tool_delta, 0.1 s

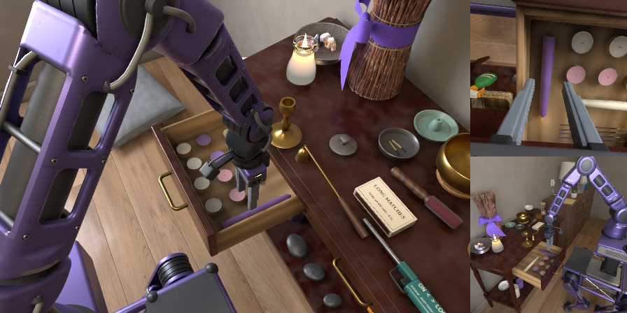R 7 716 438, -1 100 0, -46 0 89, 39. Camera 1451, -2 80 60, 100 3 0

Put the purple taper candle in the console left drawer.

R511500451500501500540
